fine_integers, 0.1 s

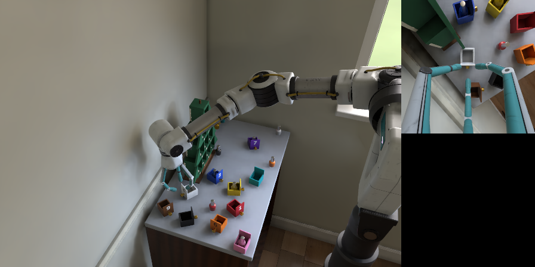R 644 -83 859, -11 -14 -98, -43 90 -9, 41, tips 0 -27 199, 24 14 200, -23 13 199. Base. Camera 210 759 1912, 29 -71 -64, -93 -37 -1
64435,-8344,85900,6497,-29274,1777,4093,0,-2655,19940,2353,1363,19960,-2330,1333,19941,0,0,0

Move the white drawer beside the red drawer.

64653,-8388,85747,6513,-29357,1840,4101,0,-2660,19936,2362,1365,19954,-2305,1284,19934,-6,17,2
